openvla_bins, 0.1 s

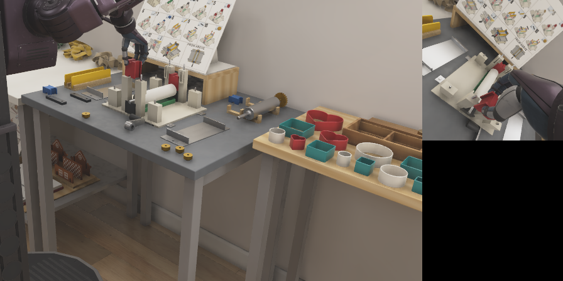R -257 -252 1539, -16 94 31, 59 -16 79, 24, tips 12 21 104, 17 58 105, 3 57 105, -10 56 102, -23 55 92. Base. Camera 1415, 8 -91 -40

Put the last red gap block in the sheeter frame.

128 129 129 129 125 125 30 128 128 128 128 128 128 128 128 128 128 128 128 128 128 128 128 128 128
